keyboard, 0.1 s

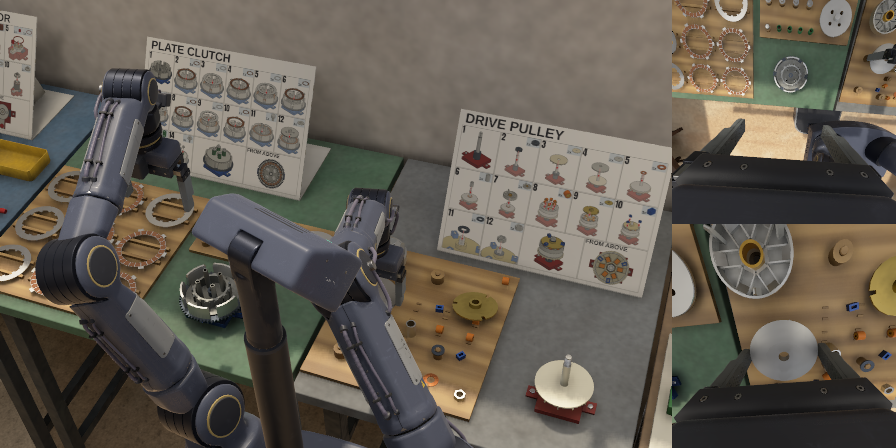R -10 1359 1210, 0 100 0, 93 0 -38, 95. L -374 1076 1199, 0 100 0, 93 0 -37, 110. Base. Camera 1432, -4 70 72, 100 6 0

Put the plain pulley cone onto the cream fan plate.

R> d19 r8 s12 x10
